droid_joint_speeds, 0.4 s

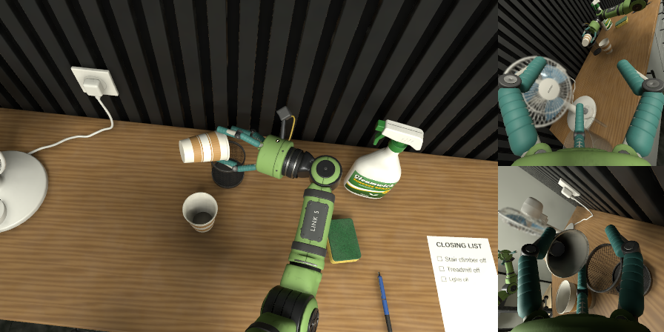R joints 0 41 52 68 -74 82 -56, 445 -561 143, 89 44 -13, 37 -86 -36, 78. L joints 50 28 -17 79 123 -91 109, 505 96 312, -16 -98 -7, -96 17 -21, 102. Torso joints 797. Camera 103 -309 849, 33 -32 -89, -63 -77 4

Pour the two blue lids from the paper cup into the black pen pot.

[0.13, -0.16, 0.12, -0.27, 0.21, 0.05, 0.22, 0.26, 0.00, 0.00, 0.00, 0.00, 0.00, 0.00, 0.00, 0.00, -0.001]
